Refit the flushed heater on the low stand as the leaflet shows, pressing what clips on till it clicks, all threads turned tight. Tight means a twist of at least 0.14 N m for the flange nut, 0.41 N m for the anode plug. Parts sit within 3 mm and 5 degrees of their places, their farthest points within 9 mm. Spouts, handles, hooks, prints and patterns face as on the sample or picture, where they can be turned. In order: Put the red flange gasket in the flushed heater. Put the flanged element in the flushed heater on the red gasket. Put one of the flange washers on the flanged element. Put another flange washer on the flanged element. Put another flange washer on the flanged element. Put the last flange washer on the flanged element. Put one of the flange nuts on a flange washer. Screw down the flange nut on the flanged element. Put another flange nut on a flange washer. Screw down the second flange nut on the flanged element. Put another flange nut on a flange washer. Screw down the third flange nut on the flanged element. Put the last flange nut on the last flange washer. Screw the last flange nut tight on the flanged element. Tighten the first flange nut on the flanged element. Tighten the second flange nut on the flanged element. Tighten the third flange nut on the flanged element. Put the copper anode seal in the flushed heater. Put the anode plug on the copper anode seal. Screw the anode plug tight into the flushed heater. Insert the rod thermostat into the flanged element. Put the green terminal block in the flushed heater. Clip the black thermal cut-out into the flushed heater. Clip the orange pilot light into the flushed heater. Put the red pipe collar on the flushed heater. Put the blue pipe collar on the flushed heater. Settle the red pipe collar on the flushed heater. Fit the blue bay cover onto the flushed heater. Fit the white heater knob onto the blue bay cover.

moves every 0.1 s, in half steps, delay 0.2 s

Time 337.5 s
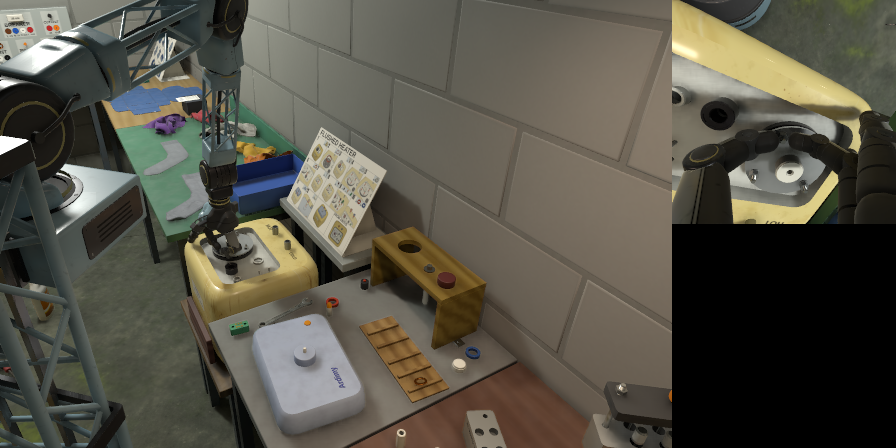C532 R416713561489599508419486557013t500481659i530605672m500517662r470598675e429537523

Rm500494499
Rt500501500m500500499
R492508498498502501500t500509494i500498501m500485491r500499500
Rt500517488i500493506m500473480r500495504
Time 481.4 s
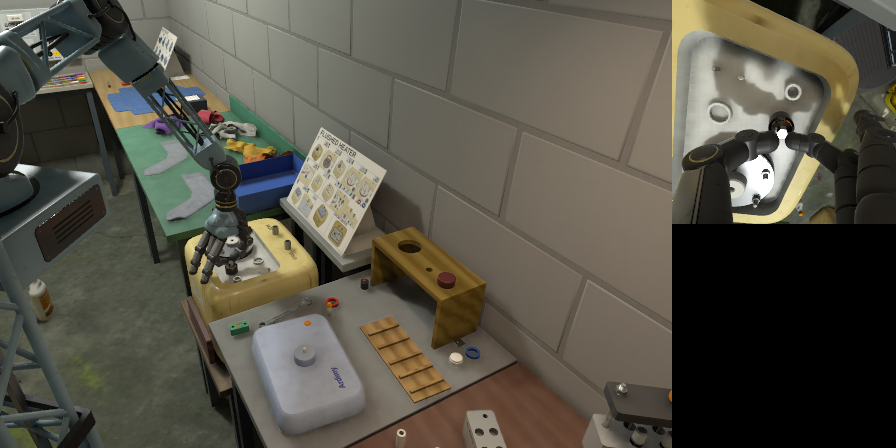C532 R425711544494600493429491430006t500482658i530599675m500511662r470598675e373549536

R499518498t500519489m500470478
R499510498t500507497m500488494
R501510497t500500499m500501500
R501510497t500499500
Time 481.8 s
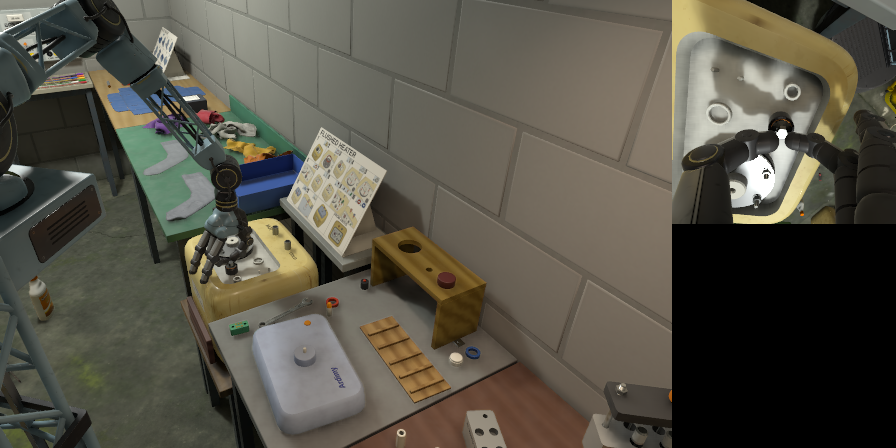C532 R425711544493600493429490430006t500482658i530599675m500511662r470598675e373550537

Rm500502500
R497506504t500499499m500502500
Rt500497499m500504500
Rt500494500i500508495m500509500r500509495
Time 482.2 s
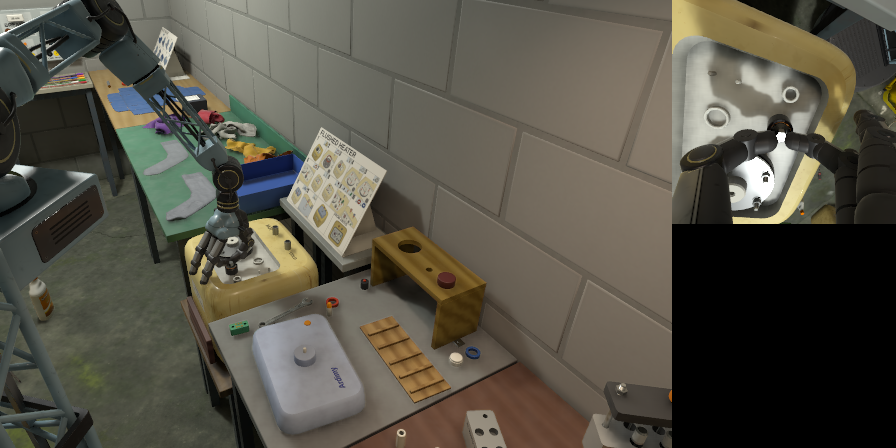C532 R425712543492599492428489431008t500480658i530599675m500512662r470598675e374549537

Ri500514491m500510499r500515491
Rt500498501i500519487m500505499r500516490
R493498504t500501500i500515489m500500499r500514490
R492486502t500498500i500512491m500502499r500512491
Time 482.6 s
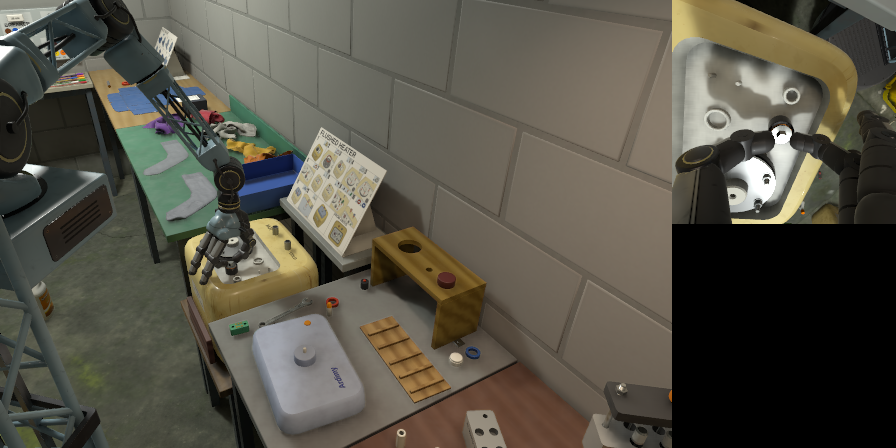C532 R426712543492599492428489432020t500476657i530605671m500519661r470605672e373548536

R496470500t500494500i500508494m500505499r500510492
R517454486t500491501m500509500
R546446468t500489501m500511500r500503497
R575448450t500490502i500501499m500510500e595432486
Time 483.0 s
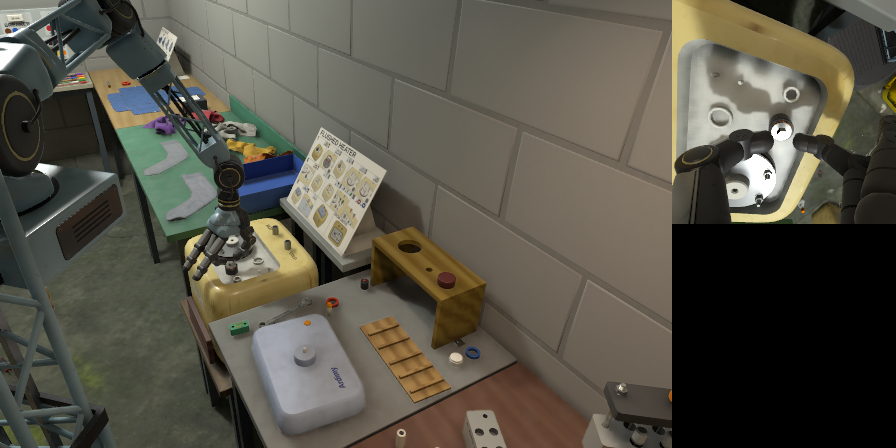C532 R426709543492599493428489432025t500474657i530623659m500522660r470621660e371544536

R594454439499498498500t500494501i500502498r500501499
R606462432t500498500r500504497
R608466431500496500500t500500499
R612468429t500500499i500503497r500502498e636470473
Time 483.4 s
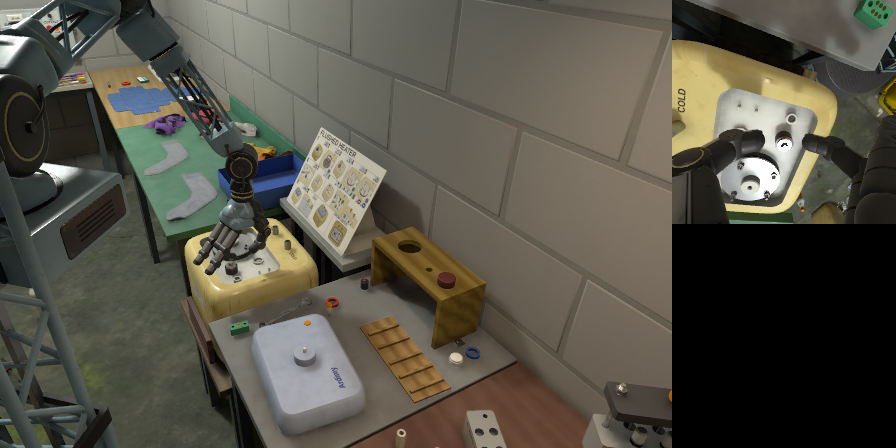C532 R441698533492599493428490431047t500464659i530623659m500533660r470622660e380533534

R612468434499498498500
R610470435499498498500
R611470436499498498500
R610466439499498498500
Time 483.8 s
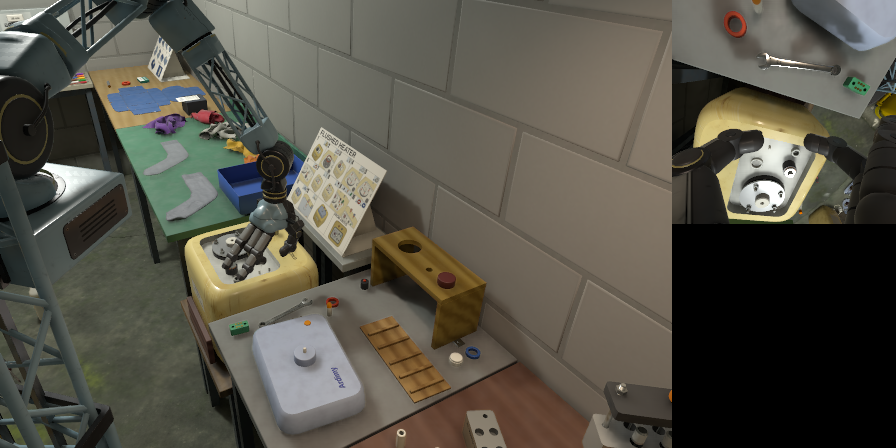C532 R464691519493600493430490429048t500463658i530622659m500535660r470625657e398527531

R611466444499496498500e628510459
R609466449e632526457
R607464450501498497500e637538454
R610462455501498497500
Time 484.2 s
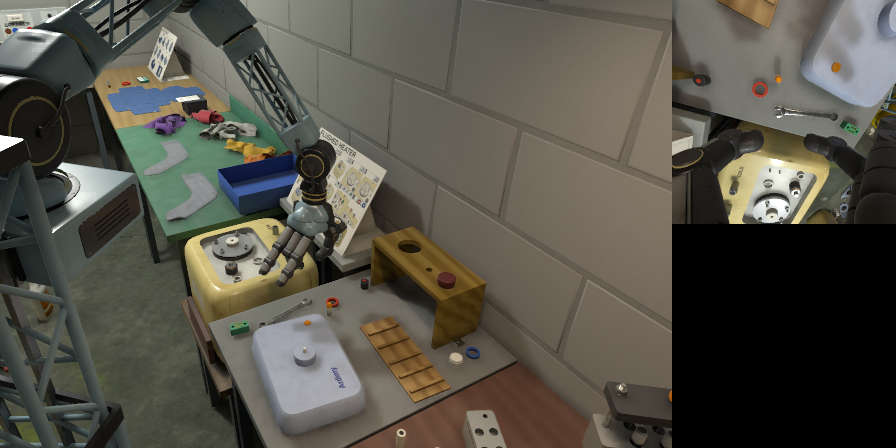C532 R490685506493599493431490428048t500463658i530622659m500535660r470625657e414522525

R621470463501498497500
R630476467499496498500
R629476470
R627474469501498497500e647584431
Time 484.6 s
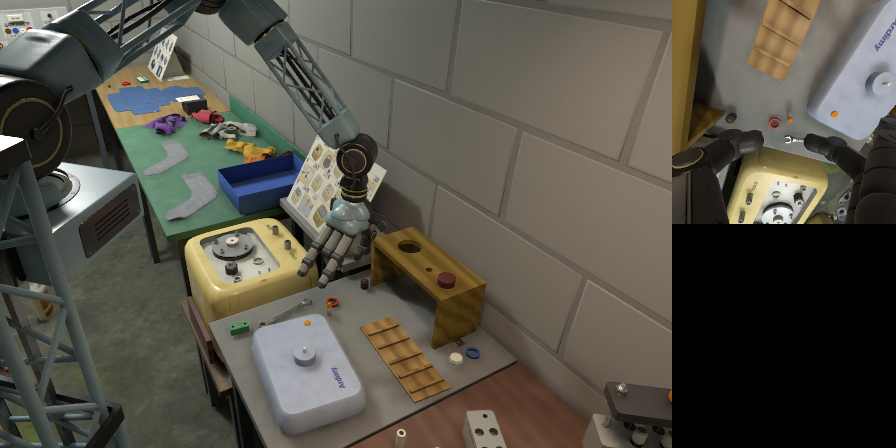C532 R514677495494600493433491427048t500463658i530622659m500535660r470625657e428521519

R624472468503498496500e647590423
R624476468e651600414
R622482469501498497500
R606494473
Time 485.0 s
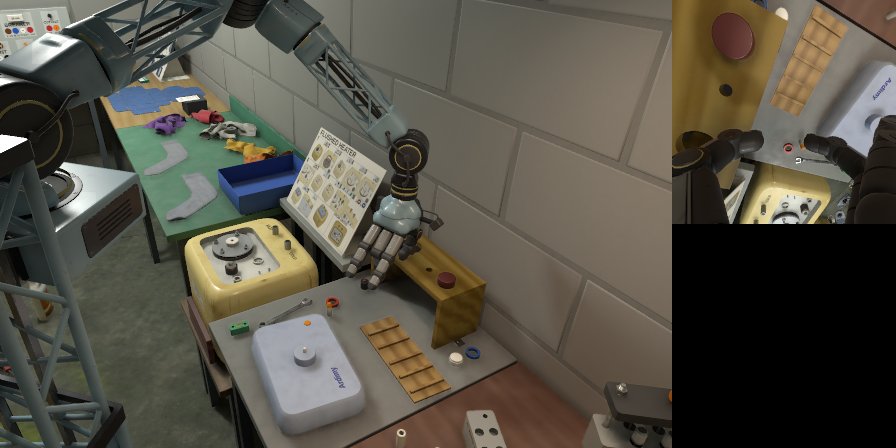C532 R541671488494600493434491425048t500463658i530622659m500535660r470625657e444526511

R583502477
R545520478
R511532478
R486532475
